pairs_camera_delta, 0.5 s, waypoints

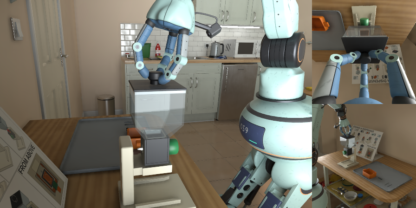R 0 -59 441, -28 94 22, -29 13 -95, 23, tips 0 -18 145, 18 11 145, -17 10 145. Base. Camera 361, 1 -96 -28

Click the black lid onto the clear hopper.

position x=+1 y=+0 z=+1 grip=+8 thumb thumb_x=+0 thumb_y=-5 thumb_z=+1 index index_x=+4 index_y=+2 index_z=+1 middle middle_x=-4 middle_y=+3 middle_z=+1
